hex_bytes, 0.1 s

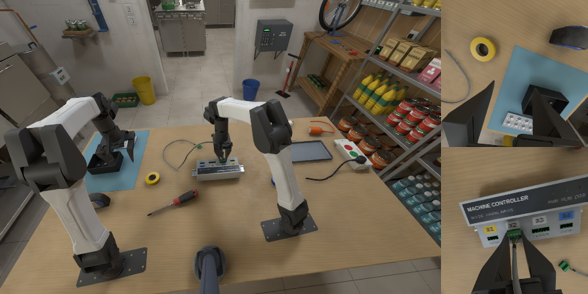R 11 596 465, 2 99 -13, -99 1 -10, 25. L -398 536 409, 1 100 -3, -97 0 -24, 75. Camera 644, 0 74 67, 100 0 0

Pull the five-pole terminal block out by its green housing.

800800800800800800CE3800800800800800800000
